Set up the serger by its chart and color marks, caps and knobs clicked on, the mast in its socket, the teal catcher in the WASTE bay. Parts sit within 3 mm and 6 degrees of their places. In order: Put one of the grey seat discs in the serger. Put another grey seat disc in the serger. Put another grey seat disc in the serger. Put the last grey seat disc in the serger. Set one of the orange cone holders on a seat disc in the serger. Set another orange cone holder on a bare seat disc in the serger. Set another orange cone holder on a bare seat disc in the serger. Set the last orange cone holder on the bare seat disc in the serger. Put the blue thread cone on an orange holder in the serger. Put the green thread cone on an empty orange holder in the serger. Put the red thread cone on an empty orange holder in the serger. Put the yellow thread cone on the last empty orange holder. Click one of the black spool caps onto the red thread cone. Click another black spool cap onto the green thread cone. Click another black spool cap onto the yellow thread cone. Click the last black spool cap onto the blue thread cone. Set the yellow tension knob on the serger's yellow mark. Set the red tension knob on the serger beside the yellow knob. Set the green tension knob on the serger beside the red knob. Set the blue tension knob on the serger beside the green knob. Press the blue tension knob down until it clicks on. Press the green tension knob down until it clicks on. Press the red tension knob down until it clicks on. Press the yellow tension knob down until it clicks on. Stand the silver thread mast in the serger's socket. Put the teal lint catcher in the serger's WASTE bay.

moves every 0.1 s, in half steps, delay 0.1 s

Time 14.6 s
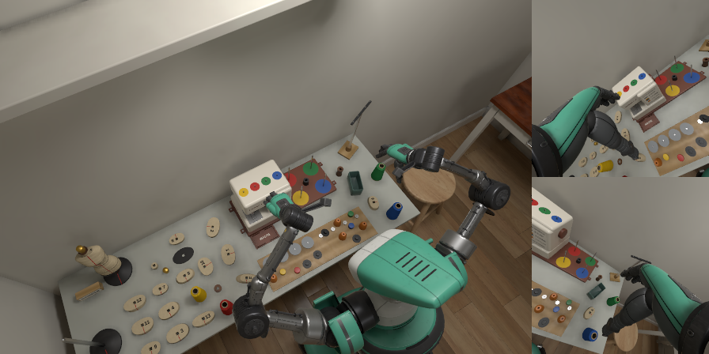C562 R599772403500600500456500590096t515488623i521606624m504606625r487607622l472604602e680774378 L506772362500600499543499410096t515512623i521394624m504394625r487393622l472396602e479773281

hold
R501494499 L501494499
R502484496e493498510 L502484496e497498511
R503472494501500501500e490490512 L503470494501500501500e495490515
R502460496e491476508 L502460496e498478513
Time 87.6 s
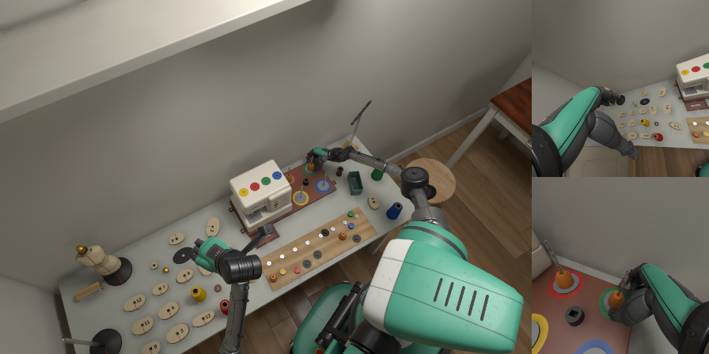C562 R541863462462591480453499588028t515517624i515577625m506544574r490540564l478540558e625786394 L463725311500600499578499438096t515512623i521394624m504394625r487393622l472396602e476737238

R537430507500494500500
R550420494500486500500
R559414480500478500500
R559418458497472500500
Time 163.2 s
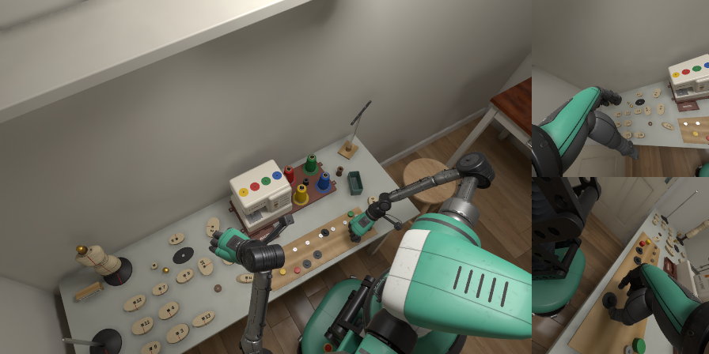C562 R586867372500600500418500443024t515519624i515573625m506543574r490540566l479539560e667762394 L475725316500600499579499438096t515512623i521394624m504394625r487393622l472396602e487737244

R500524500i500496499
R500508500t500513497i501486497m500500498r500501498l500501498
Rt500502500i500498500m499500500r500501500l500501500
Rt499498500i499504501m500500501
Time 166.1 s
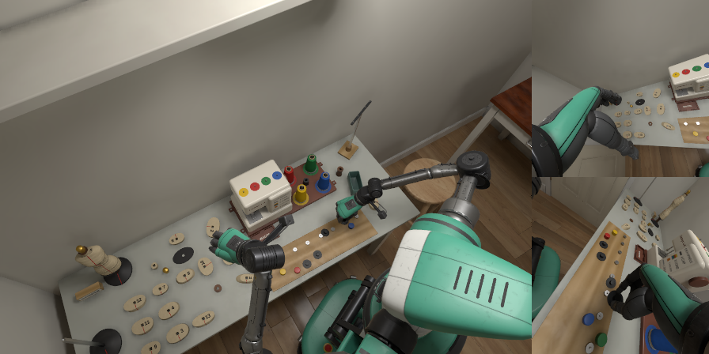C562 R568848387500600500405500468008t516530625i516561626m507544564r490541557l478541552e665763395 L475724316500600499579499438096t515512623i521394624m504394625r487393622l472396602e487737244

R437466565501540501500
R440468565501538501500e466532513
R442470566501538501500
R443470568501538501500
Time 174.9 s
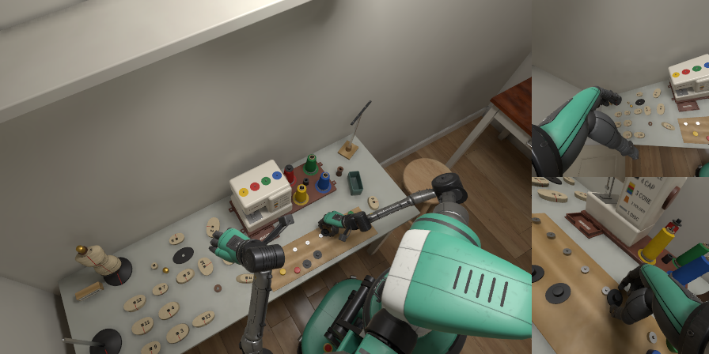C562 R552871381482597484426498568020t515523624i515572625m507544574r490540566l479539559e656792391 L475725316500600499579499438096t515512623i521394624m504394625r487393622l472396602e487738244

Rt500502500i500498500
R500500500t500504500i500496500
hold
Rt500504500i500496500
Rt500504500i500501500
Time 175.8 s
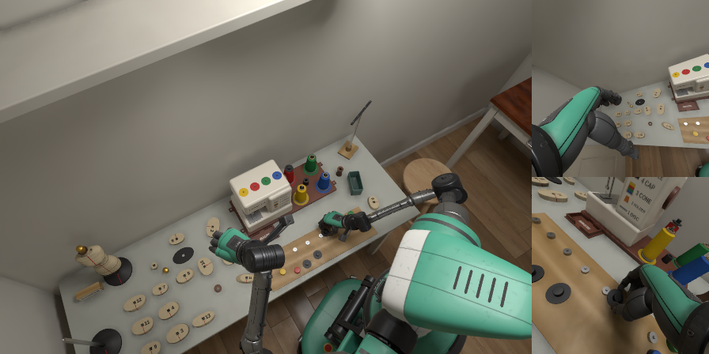C562 R552871380482597484426498568013t515529624i515570625m507544574r490540566l479539559e656792391 L475725316500600499579499438096t515512623i521394624m504394625r487393622l472396602e487738244

Rt500505498i500494499
Rt502518494i503481495m500500498r500500498l500500498
Rt504529488i505470489m500500497r500500497
R500496500t504533485i505468487m500500497l501500497
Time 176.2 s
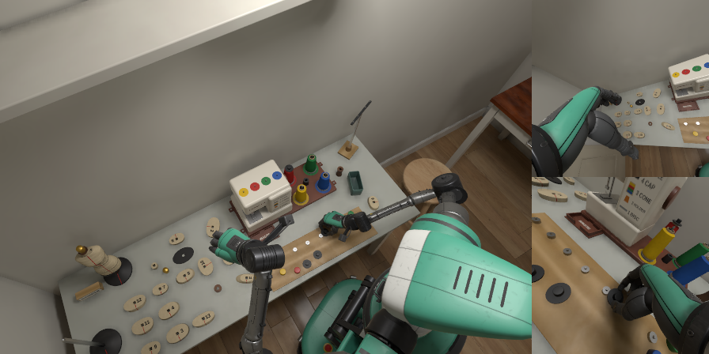C562 R552871380483597484426498568010t515531624i515568625m507544573r490540566l479539559e656792391 L475724316500600499579499438096t515512623i521394624m504394625r487393622l472396602e487738244

R500480503m500500497r500500497
R498458510m500500497r500500497l501501498
R493440534501496499500m500500497r500500497l500500498
R488430558506492497500m500500497r500500497l500500498
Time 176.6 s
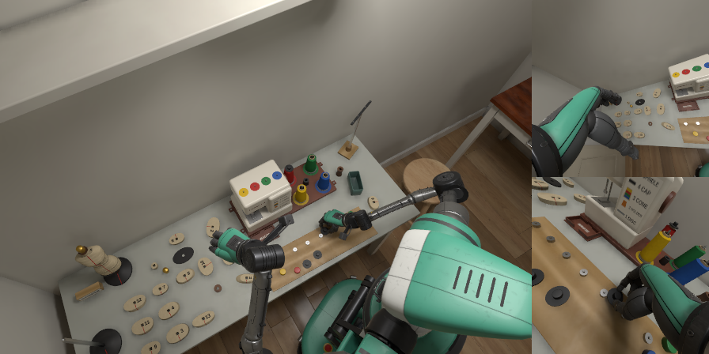C562 R552867381482597484426498568007t513534624i516566625m507544569r490540562l479540556e657789392 L475725316500600499579499438096t515512623i521394624m504394625r487393622l472396602e487738244

R485432575507488496500
R485440583507486496500m500500497r500501497l500501498
R485442586509484497500
R485444586510484496500m500500497l500501498
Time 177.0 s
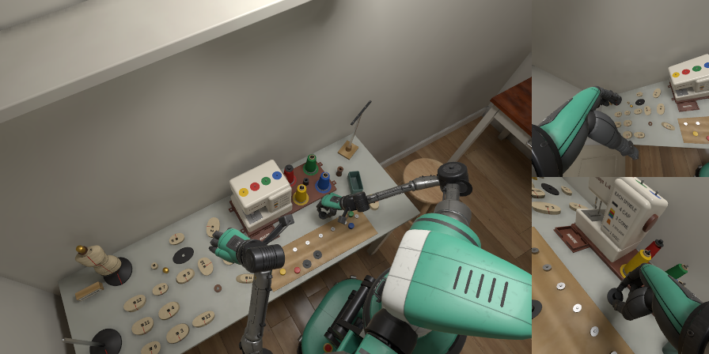C562 R550853396486598487421497561007t513534624i516566625m507544566r491540559l479540553e657780396 L475725316500600499579499438096t515512623i521394624m504394625r487393622l472396602e487738244

R486444587511484495500m500501498r499501499
R485446589511482495500
R485448589511482495500
R485450589511482495500r500501499l500501499
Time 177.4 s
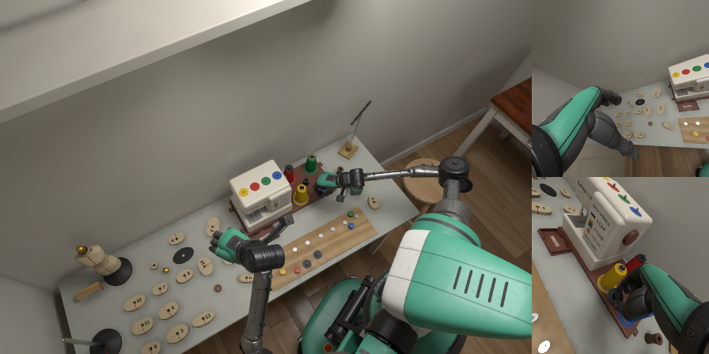C562 R546841415490599494414495550007t514534624i516566625m507545563r490542557l478541552e655775398 L475724316500600499579499438096t515512623i521394624m504394625r487393622l472396602e487738244

R486454590511482495500
R487460594511482495500
R489472596509484495500
R487486597509486495500e446512513
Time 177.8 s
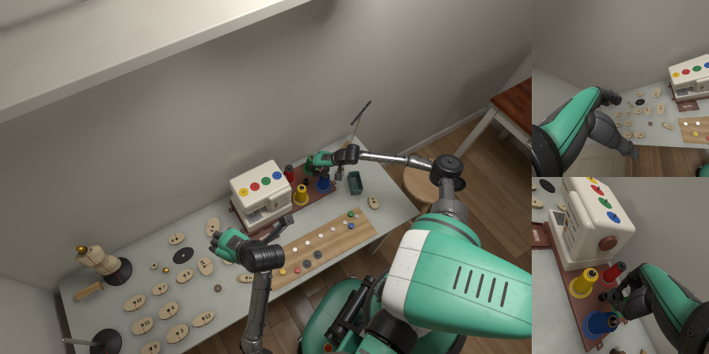C562 R543831435494600501408495538007t514534624i516566625m507545563r490542556l478542551e649776401 L475724316500600499579499438096t515512623i521394624m504394625r487393622l472396602e487738244

R487504594509488497500e442514511
R491520586509490497500
R496534559
R499536534
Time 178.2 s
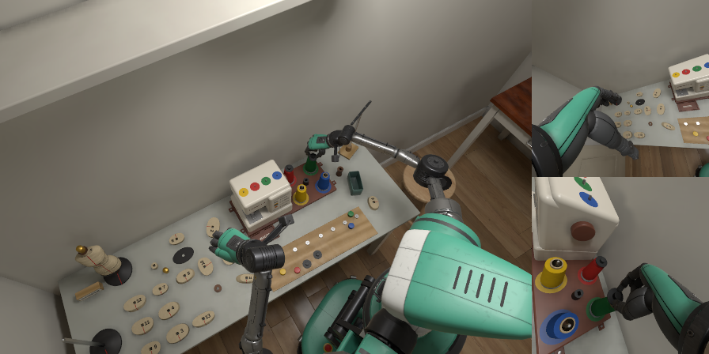C562 R540831456497600505404495529007t514534624i516566625m507545563r490542556l478542551e637780403 L475725316500600499579499438096t515512623i521394624m504394625r487393622l472396602e487738244

R501524516
hold
hold
hold
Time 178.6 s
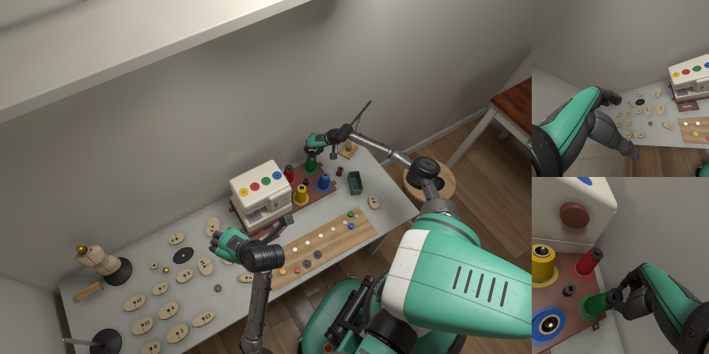C562 R540836460497600506404495528007t514534624i516566625m507545563r490542556l478542551e632782402 L475724316500600499579499438096t515512623i521394624m504394625r487393622l472396602e487738244

R501502501497500500500
R501502501493500498500
R501502501492500500500
R501502501492500500500
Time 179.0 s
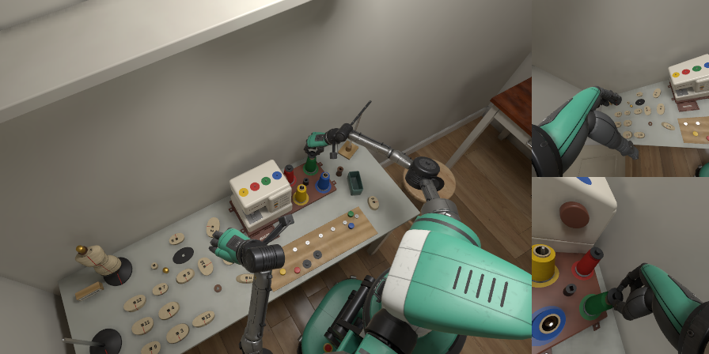C562 R540837461497600505404496528007t514534624i516566625m507545563r490542556l478542551e631782402 L475724316500600499579499438096t515512623i521394624m504394625r487393622l472396602e487738244

R503502503493500498500
R503502503493500498500
R501502501492500500500
R503502503492500500500
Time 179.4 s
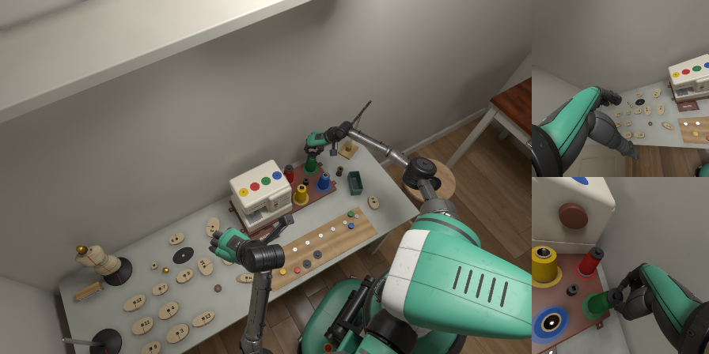C562 R541837461498600499404498528007t514534624i516566625m507545563r490542556l478542551e629783402 L475725316500600499579499438096t515512623i521394624m504394625r487393622l472396602e487738244

R503504503493500498500
R501506501494500500500
R501510501
R501516501
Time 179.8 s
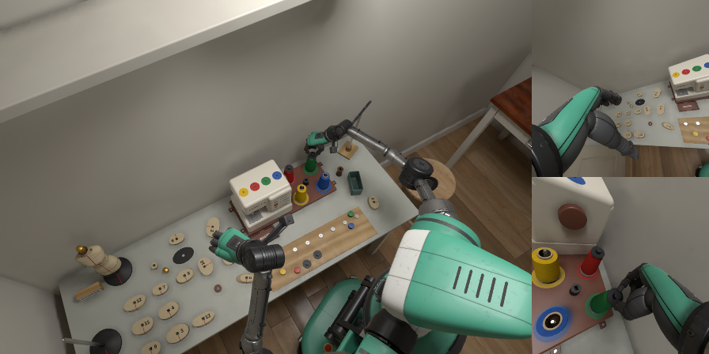C562 R541838461498600493404500528007t514534624i516566625m507545563r490542556l478542551e626783402 L475725316500600499579499438096t515512623i521394624m504394625r487393622l472396602e487738244

R501522499
R501524499
R501530499499500499500
R501538499
